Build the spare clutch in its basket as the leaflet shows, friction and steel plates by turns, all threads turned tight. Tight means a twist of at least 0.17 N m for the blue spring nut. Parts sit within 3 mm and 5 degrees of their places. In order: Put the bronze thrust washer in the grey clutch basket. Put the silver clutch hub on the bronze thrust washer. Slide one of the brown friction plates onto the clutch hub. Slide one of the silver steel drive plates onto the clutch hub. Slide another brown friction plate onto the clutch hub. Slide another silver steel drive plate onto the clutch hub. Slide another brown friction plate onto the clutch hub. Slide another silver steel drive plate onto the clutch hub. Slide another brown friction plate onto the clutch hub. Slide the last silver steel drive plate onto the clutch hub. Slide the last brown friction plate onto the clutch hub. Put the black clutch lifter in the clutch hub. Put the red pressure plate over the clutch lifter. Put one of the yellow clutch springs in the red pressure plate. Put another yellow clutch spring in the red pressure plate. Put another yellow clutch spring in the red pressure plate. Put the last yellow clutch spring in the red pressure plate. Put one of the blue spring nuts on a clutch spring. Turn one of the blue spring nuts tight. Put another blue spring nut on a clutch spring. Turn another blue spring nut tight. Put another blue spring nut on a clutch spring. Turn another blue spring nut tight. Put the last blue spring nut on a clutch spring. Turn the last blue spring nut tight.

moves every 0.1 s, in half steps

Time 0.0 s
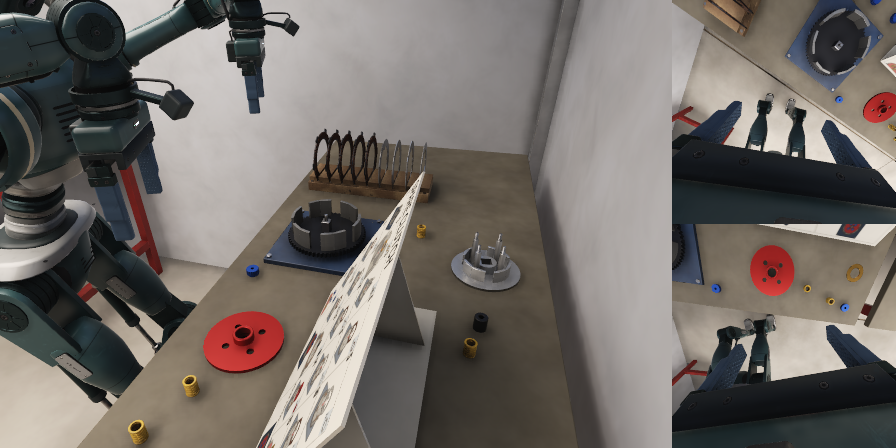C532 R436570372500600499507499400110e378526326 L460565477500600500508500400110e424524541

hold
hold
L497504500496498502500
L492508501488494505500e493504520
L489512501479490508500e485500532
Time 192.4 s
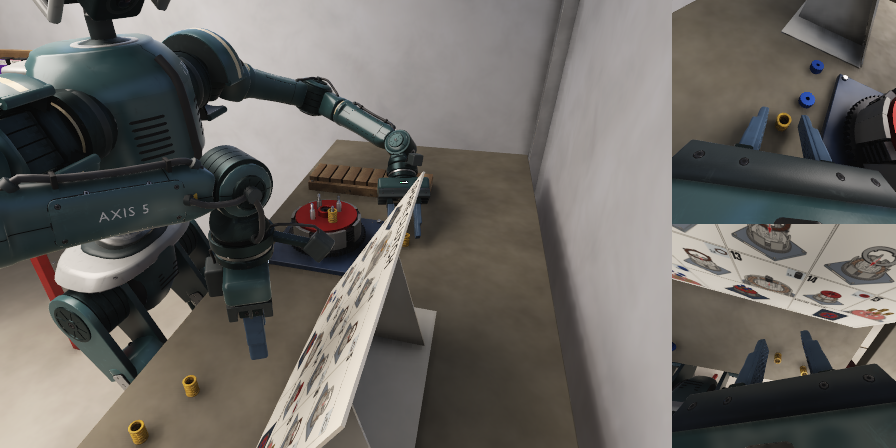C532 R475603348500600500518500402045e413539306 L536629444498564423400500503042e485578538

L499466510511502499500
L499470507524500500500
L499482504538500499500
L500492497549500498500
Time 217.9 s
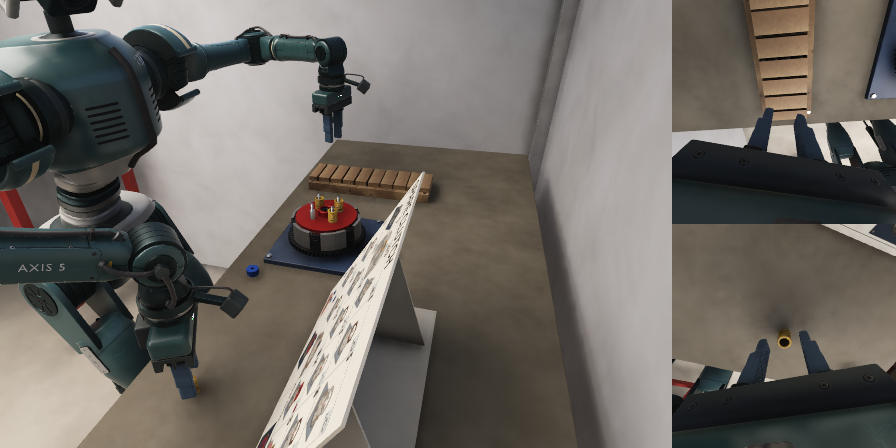C532 R446629353500600500522500402042e383548323 L498603524500600500444500417030e444553575

R500510500501500499500
hold
hold
hold
R500498500500500500460
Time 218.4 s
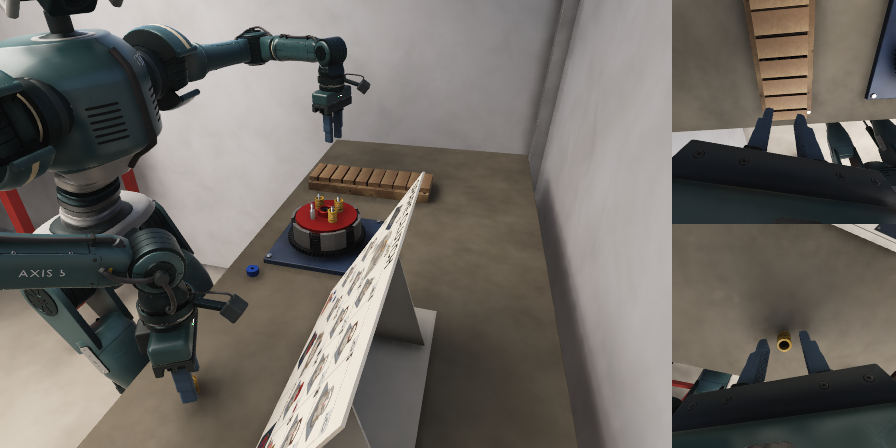C532 R446630353500600500522500402042e383549323 L498603524500600500444500417030e444553575

R500498500500500500460
R500500500500500500460
hold
hold
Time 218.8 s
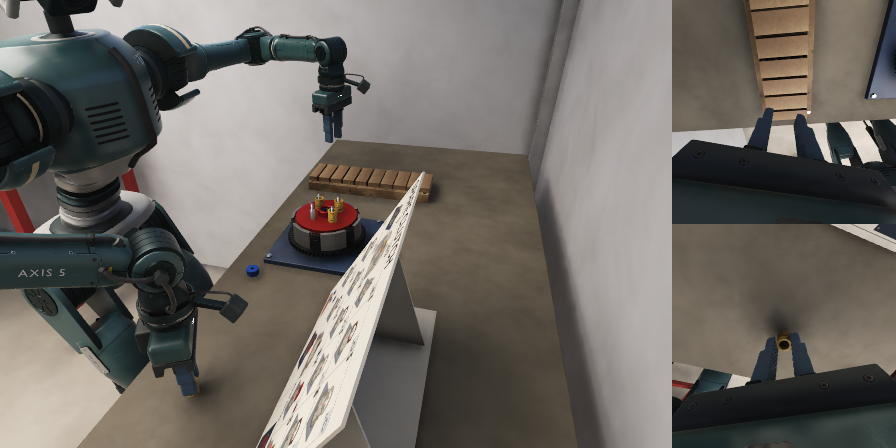C532 R446630353500600500522500402019e383549323 L498603524500600500444500417030e444553575

hold
R500498500
R500492500
R501482501
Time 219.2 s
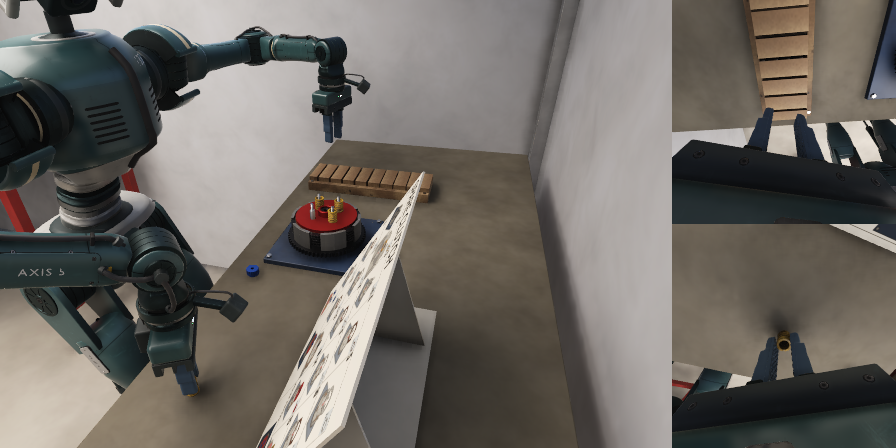C532 R447629353500600500522500402018e383548323 L498604524500600500444500417030e444553575

R505470512
R513460528
R524460551e542478510
R533464572e560474516
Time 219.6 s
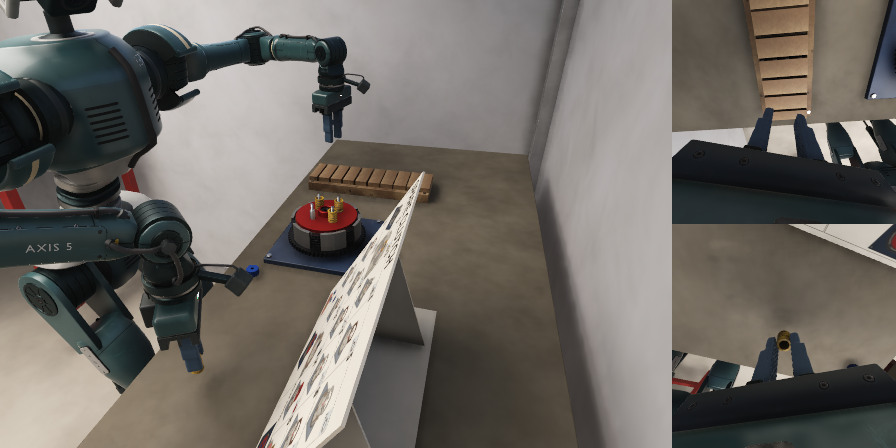C532 R449622359501600500522500402018e387545324 L498603524500600500444500417030e444553575

R539470585e579478525
R545472594e588482533
R544474598e589478541
R544474598
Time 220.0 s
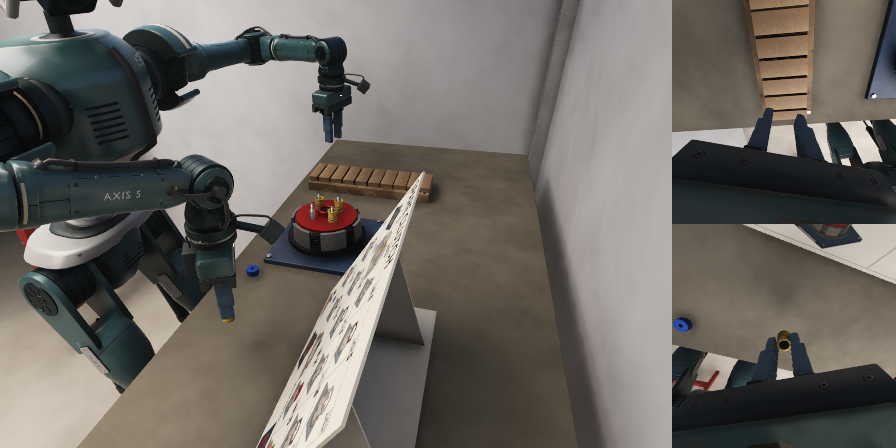C532 R458616379500600500522500402018e405541331 L498604524500600500444500417030e444554575

R544472598
R544474598
R544476598
R546474596e572482572
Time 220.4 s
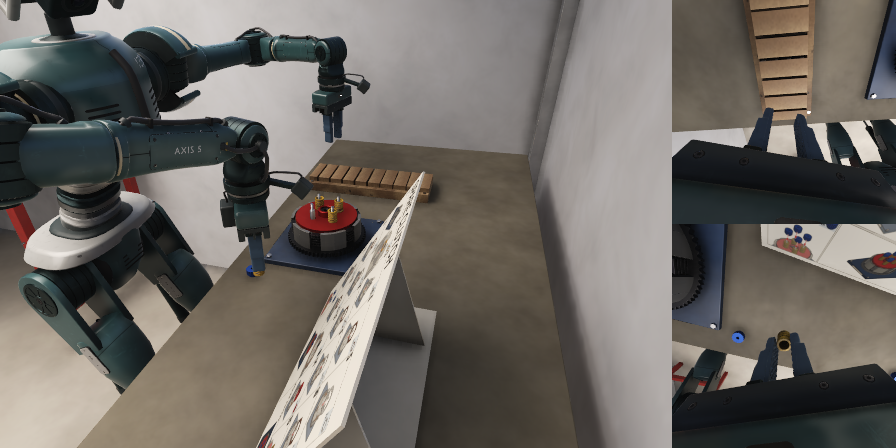C532 R468610400500600500522500402018e422538343 L498603524500600500444500417030e444554575

R546474596
R544472598
R544474598
R544474598e549490589
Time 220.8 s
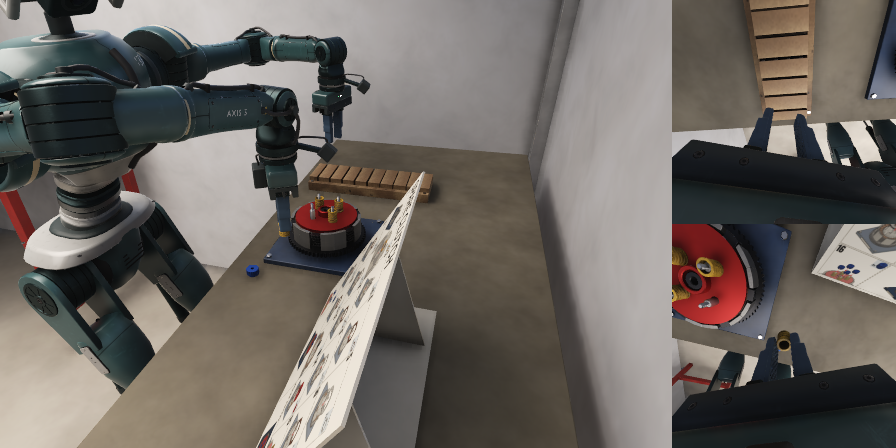C532 R477604421500600500522500402018e436535361 L498604524500600500444500417030e444554575

R543476597
R542478591500500497500
R533488575
R525496554
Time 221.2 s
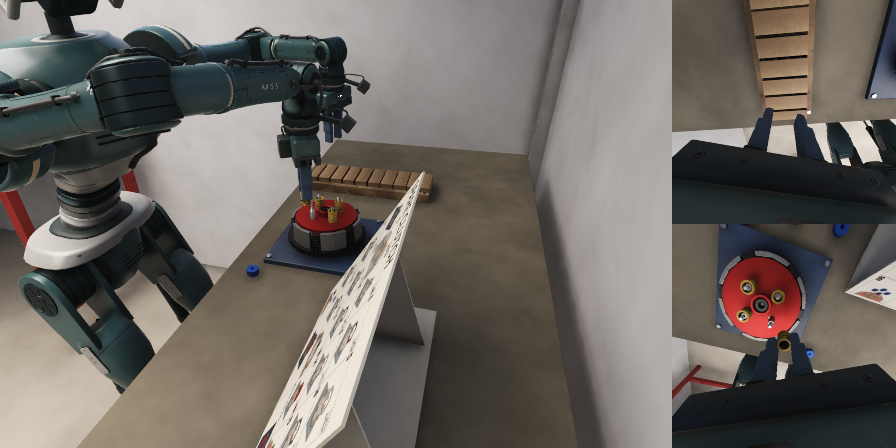C532 R486600441500600500522500402018e444535379 L498604524500600500444500417030e444554575

R515504532
R508508512
R503506503
R500502500
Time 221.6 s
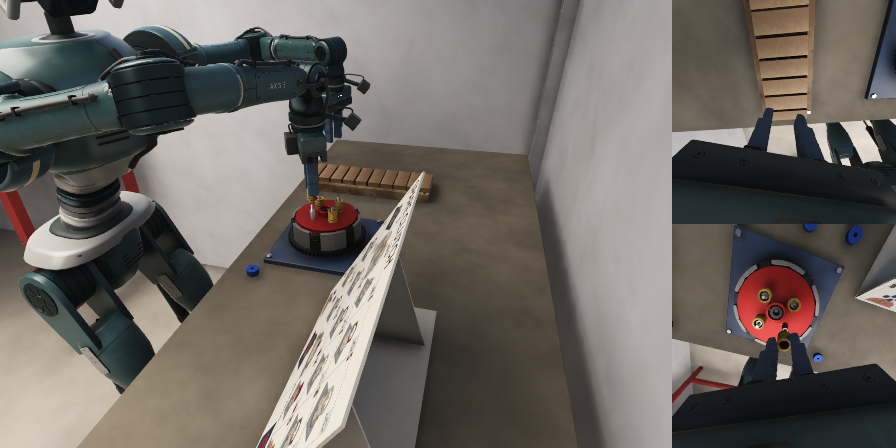C532 R488601445500600500522500402018e445536384 L498603524500600500444500417030e444554575

hold
hold
hold
R500502497
R500506497
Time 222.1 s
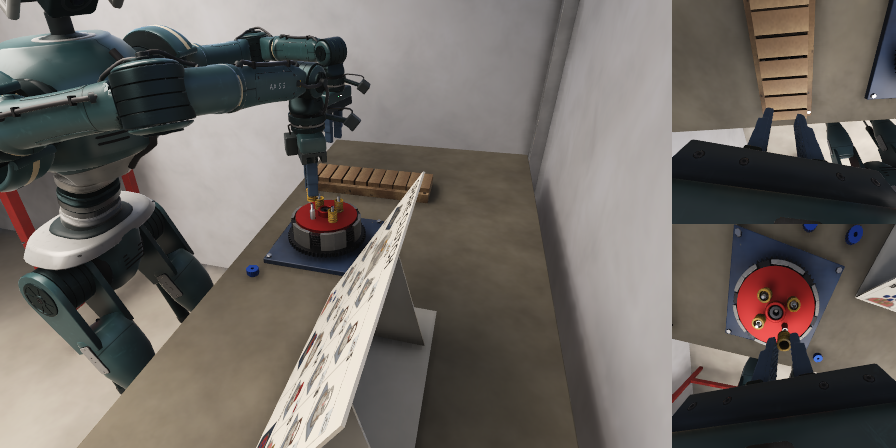C532 R488601445501600500522500402018e445537384 L498603524500600500444500417030e444554575

R500510497
R501510499
R500510500
R500510500
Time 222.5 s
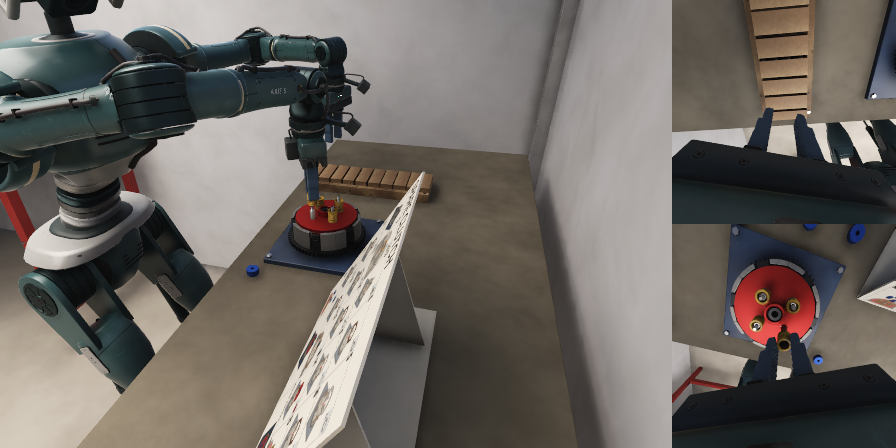C532 R488603444501600500522500402018e445538383 L498603524500600500444500417030e444554575

R500512500
R500512500e500498503
R500510500
R500508500
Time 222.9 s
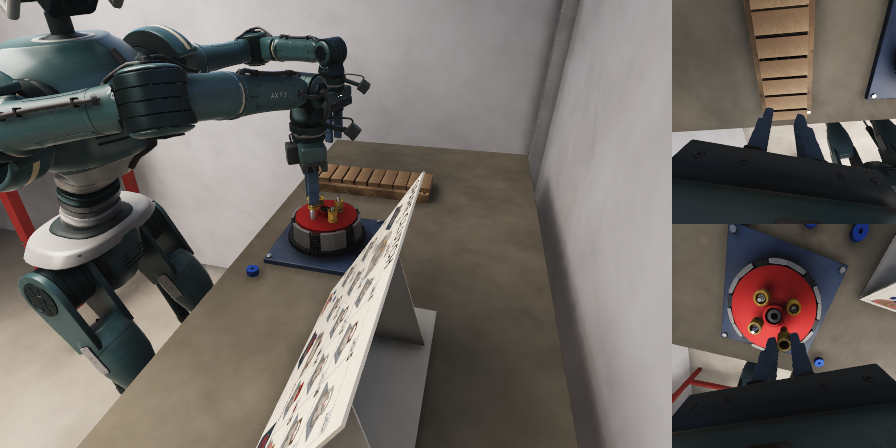C532 R488606444501600500522500402018e445538384 L498603524500600500444500417030e444554575

R500510500
R500512500
R500512500
R500512500
